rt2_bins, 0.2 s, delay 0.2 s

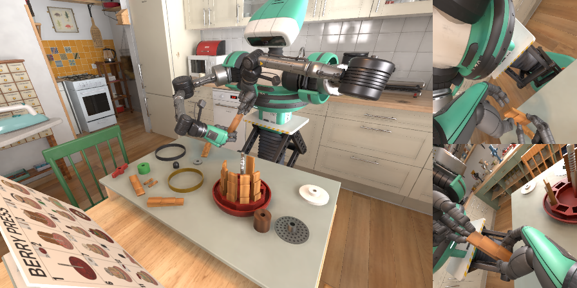R 293 -33 242, -94 -24 -26, -13 92 -37, 23, tips 15 28 124, 23 66 125, 6 66 125, -10 43 56, -22 42 51. L 249 -4 328, 32 -31 -90, 94 24 25, 31, tips 15 -24 124, 24 -71 125, 7 -70 125, -10 -40 66, -22 -39 60. Base. Camera 902 507 595, -62 -64 -45, -71 71 -3

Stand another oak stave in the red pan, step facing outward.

0 128 128 128 128 128 128 235 128 128 128 128 128 128 128 128 128 128 128 128 128 128 128 129 127 125 128 128 128 197 128 127 128 128 130 128 128 130 128 128 128 128 128 128 128 128 128 128
